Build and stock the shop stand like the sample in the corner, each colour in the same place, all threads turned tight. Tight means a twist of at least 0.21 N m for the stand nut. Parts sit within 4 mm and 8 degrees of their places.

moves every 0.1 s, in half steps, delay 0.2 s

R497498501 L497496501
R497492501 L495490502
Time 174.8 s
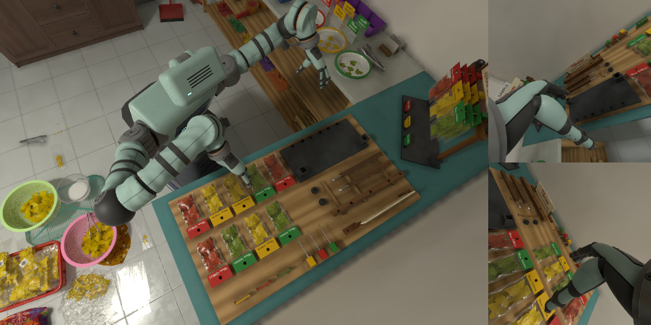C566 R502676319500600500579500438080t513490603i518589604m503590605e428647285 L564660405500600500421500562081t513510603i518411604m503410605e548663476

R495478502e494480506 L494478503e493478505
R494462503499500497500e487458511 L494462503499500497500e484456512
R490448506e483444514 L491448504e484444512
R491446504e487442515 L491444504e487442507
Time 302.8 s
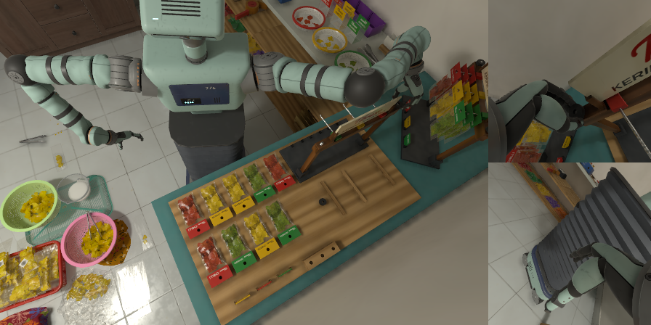C566 R375758387500600499581501558080t513490603i518589604m503590605e334649391 L642665386500600501443500582021t513480605i518445605m504448606e581610361

L500498500498606499500
L497498501500606500500
L499498502500600500500t500490498i499507498m500503499
L501498503500560500500t500497500i500503500m500501500
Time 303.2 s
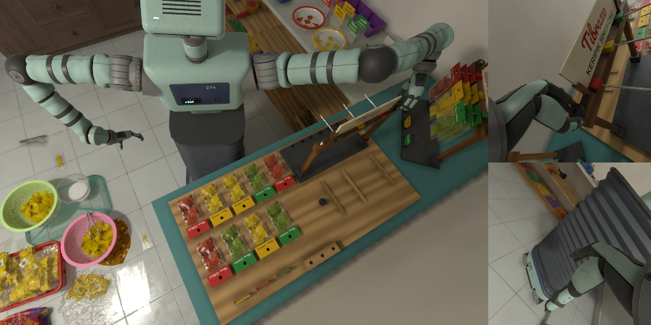C566 R375758387500600499581501558080t513490603i518589604m503590605e334649391 L642665386500600500522500597021t514479604i518444605m504448605e589610376

L503496504500510500500t500501500i500499500m500499500
L500496504500456500500t500501500
L500498504500412500500t500502500i500498500m500498500
L500498504500394500500t500502500i500498500m500497500
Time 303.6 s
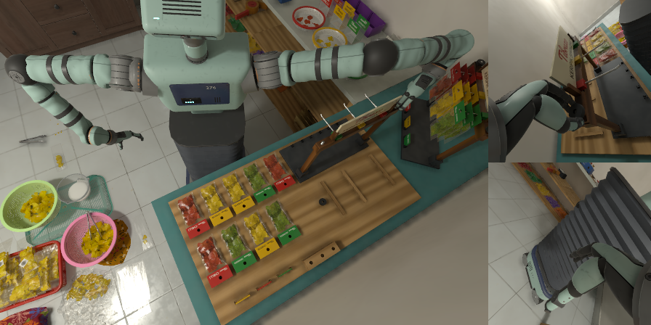C566 R375758387500600499581501558080t513490603i518589604m503590605e334649391 L642665386500600500544500590024t513481605i518443605m504447605e591611378

L497496505500392500500t500504500i500496500m500496500
L497496505501392498500t500503500
L498496503501394498500t500501500i500498500m500494500
L496496503500394500500t500499500
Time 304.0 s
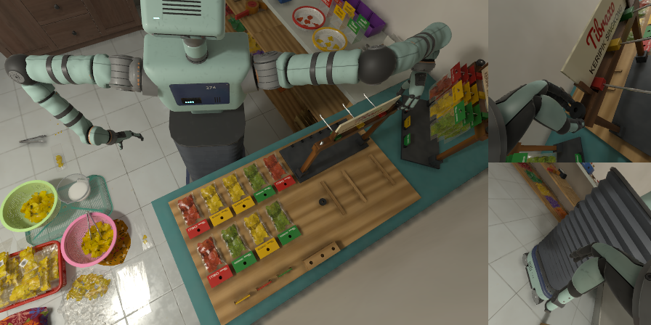C566 R375758387500600499581501558080t513490603i518589604m503590605e334649391 L642665387500600500474500597030t513484605i518440605m504443605e583610364

L498498503500402500500t500495500i500503500m500503500e452524425
L498498503500440500500t499494500i500505500
L499498502500486500500t499494500i500505500
L503498504500542500500t500495500i500505500
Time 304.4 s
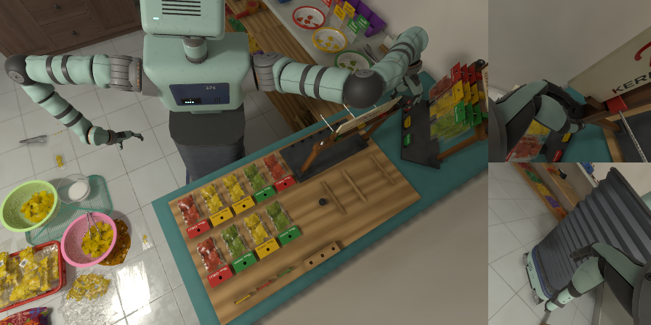C566 R375758387500600499581501558080t513490603i518589604m503590605e334649391 L642665387500600500415500553029t513482605i518440605m504441605e575614350

L505498503500588500500t500496499i500502499
L503498502500606500500t501491498i500506498m500502499
L502498501500610500500t501487496i499509497m500504498
L500498500500610500500
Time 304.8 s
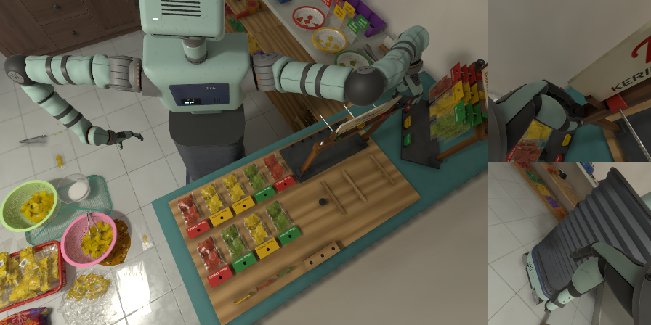C566 R375758387500600499581501558080t513490603i518589604m503590605e334649391 L642665387500600500442500582023t513479605i518442605m504444605e581609361

L501498498499608502500t500487497i499510498m500504499
L500496500499606502500
L499496502498598499500t500491498i500508499
L499496502498560499500t500497499i500503499m500501499
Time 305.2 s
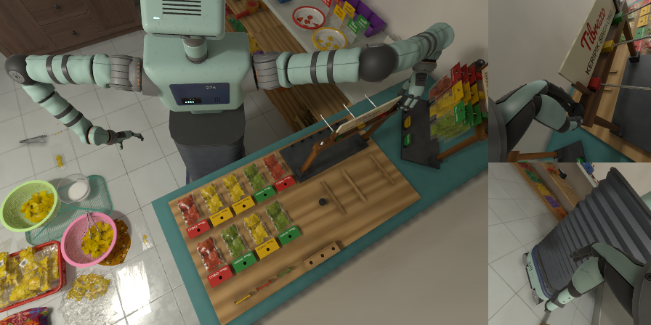C566 R375758387500600499581501558080t513490603i518589604m503590605e334649391 L642665386499600501532500595021t514478604i517442605m503446605e590610377

L499498502500512500500t500501500i500499500m500499500
L499498502500456500500t500501500i500498500m500498500
L498496503500412500500t500501500i500498500m500497500
L498496503501396498500t500502500i500498500m500497500
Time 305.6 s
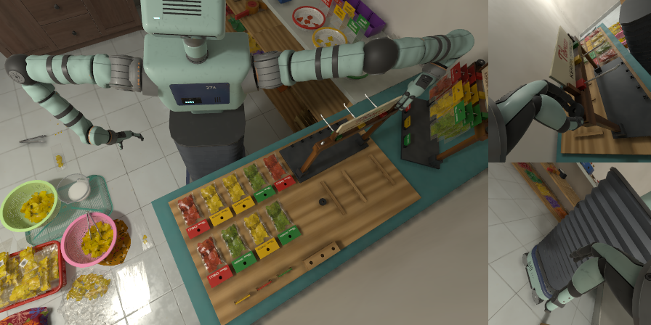C566 R375758387500600499581501558080t513490603i518589604m503590605e334649391 L643665386499600500544500590024t513480604i517441606m503445605e591611379

L498496503501392498500t500503500i500498500m500497500
L498496503500392500500
L498496503500394500500m500497500
L498498503500394500500
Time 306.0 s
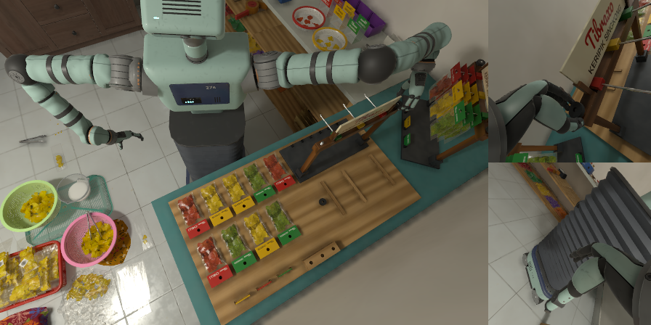C566 R375758387500600499581501558080t513490603i518589604m503590605e334649391 L642665387500600500474500597029t513482604i517439606m503442605e583609364

L498498503500400500500t499497500i500504500m500502501
L498496503500438500500t499495500i500506500m500504501
L498498503500488500500i500506500m500505500
L503498504500544500500t500499500i500502500m500501500
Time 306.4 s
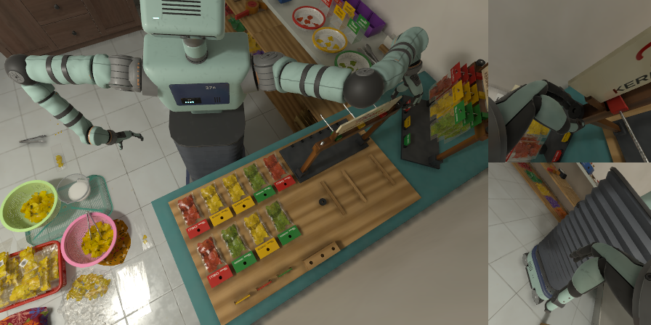C566 R375758387500600499581501558080t513490603i518589604m503590605e334649391 L642665387500600500415500552028t513481604i517440606m503441605e575614350

L503498502500588500500t501495499i500504499m500501499
L503500502500606500500t501489497i500507497m500502498
L502498501500608500500t500486496i500509497m500503498
L500498500500608500500
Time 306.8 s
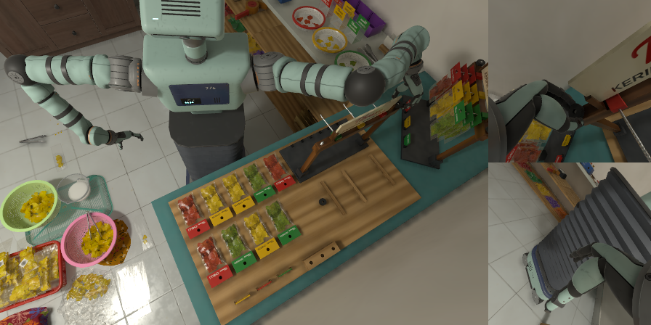C566 R375758387500600499581501558080t513490603i518589604m503590605e334649391 L642665387500600500451500587023t514479604i517442606m503444605e581610361

L501498498498608499500i500511498m500503500
L500496500498608499500t500488497
L500496500500600500500t500491498i500508498m500502500
L500498500500560500500t500497499i500503499m500500499
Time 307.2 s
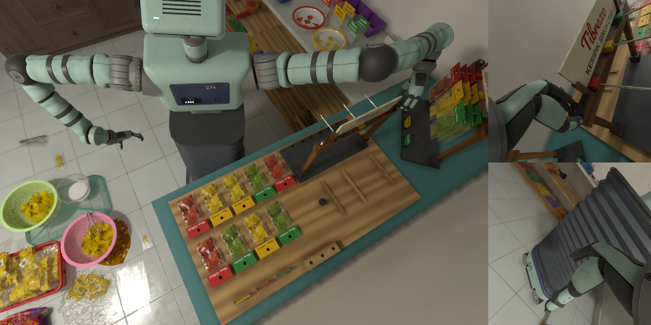C566 R375758387500600499581501558080t513490603i518589604m503590605e334649391 L642665386500600500522500597021t513478604i518442605m503445604e590610377

L499498502500512500500t500501500i500499500m500499500
L499496502500456500500t500501500i499498500m500498500
L498496503500412500500t500502500i499498500m500497500
L498496503500394500500t500502500i500498500m500497500
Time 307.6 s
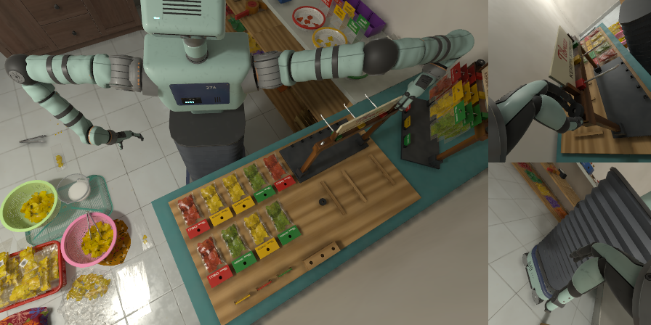C566 R375758387500600499581501558080t513490603i518589604m503590605e334649391 L643665386500600500551500586024t513479604i518441606m503444604e591611378

L498496503500392500500
L497496505500392500500
L498498503501394498500m500499500
L498498503501394498500t500501500m500498500
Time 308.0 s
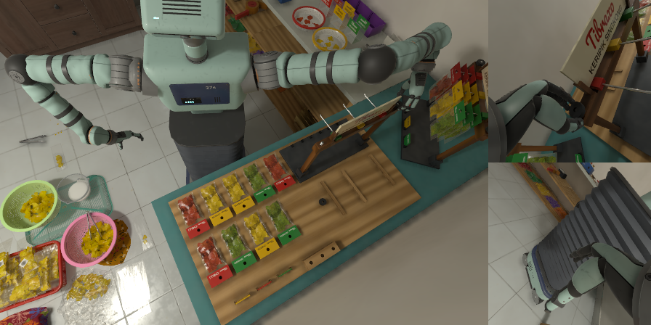C566 R375758387500600499581501558080t513490603i518589604m503590605e334649391 L642665387500600500464500593028t513481604i518439606m503441604e583609364

L498498503500400500500t500498501i500504500m500501501
L498496503500440500500t500496501i500506500m500503501
L499498502500486500500i500506500
L503498504500538500500t500497499i499502499m501500500
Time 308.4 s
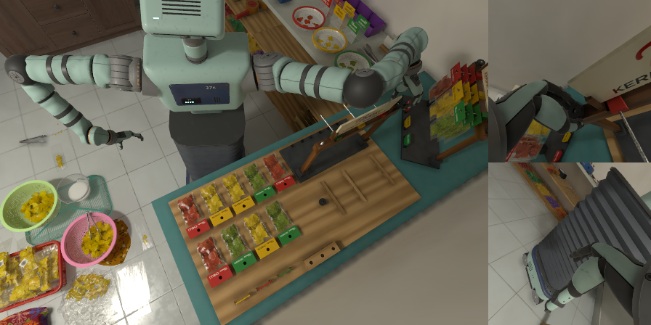C566 R375758387500600499581501558080t513490603i518589604m503590605e334649391 L642665387500600500415500552027t513481605i518441606m503441605e575614349

L503498504502578501500t501492498i499505498m500500499
L503500504500592500500t501487496i499508497m500502498
L502498501499594502500t500487496i500510497
L501498498499596502500t500487496i500511497m500503499
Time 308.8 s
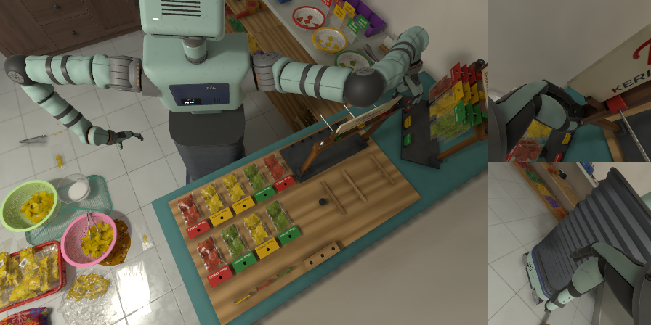C566 R375758387500600499581501558080t513490603i518589604m503590605e334649391 L642665387500600501446500584023t513478604i517442605m503443604e581610360

L500498500498590499500t500488497
L501496503498566499500
L499496502500540500500
L499496502500522500500
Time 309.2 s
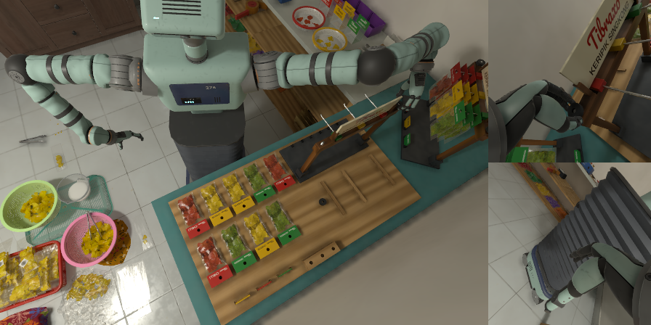C566 R375758387500600499581501558080t513490603i518589604m503590605e334649391 L642665387500600500502500600022t513477604i518442605m503444604e588609372

L500496500500514500500
hold
hold
L498496503t500491498i500508499
